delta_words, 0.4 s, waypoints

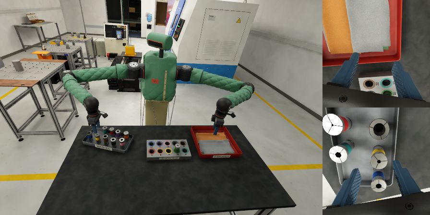R -399 756 810, 0 100 0, 2 0 -100, 54. L 420 689 786, 0 100 -1, -22 -1 -98, 56. Base. Camera 1747, 4 56 83, 100 -7 0

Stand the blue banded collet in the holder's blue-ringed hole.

R left 56 down 17 away 7 ccw 2 tipleft 1 L right 1 B500500500
